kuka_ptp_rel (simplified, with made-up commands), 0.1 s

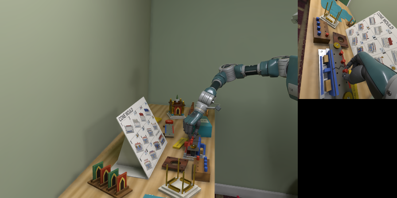R joints 76 41 -102 94 -123 37 -146, 583 -66 81, 0 0 -100, 81 58 0, 3, tips 15 33 124, 16 60 125, 6 44 74, -10 40 66, -21 39 59. Torso joints 760. Base. Camera 878 1292 617, -4 -97 -24, -100 3 3

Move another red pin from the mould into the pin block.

GRIP(0.0)
